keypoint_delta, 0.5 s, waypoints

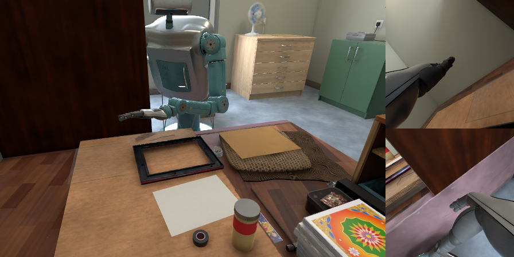R -250 585 1287, 82 54 -19, -45 40 -80, 96, tips 15 -12 123, 21 106 124, 4 106 125. L -223 431 846, -50 72 -48, 52 70 49, 36, tips 69 -94 79, 26 -142 99, 4 -148 107. Camera 616, 1 44 90, 100 -2 0

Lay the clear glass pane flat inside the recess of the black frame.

R500500500 L500500500482476482519525517t471511514i503526519m501608475
